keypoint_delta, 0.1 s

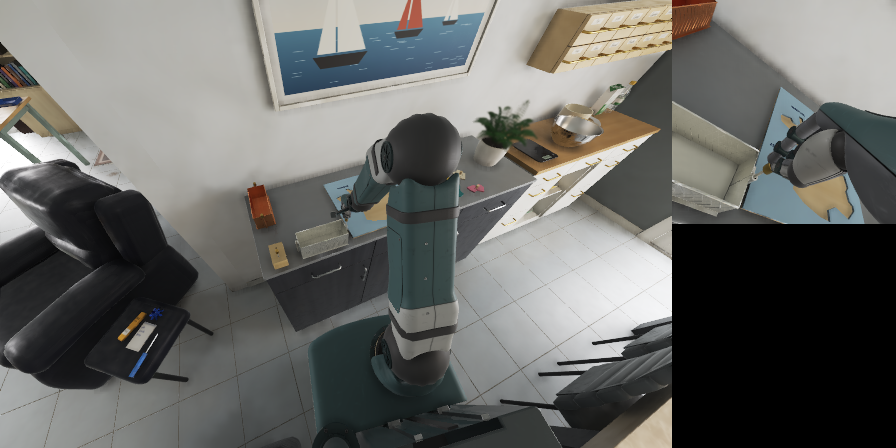R 42 674 575, 0 100 1, -17 -1 99, 0, tips 14 46 122, 23 51 125, 4 50 124. Base. Head -12 52. Camera 810, 0 78 62, 100 0 0

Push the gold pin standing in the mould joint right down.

R499518499501500495499500504t502508497i497492497m501499500 B500500500
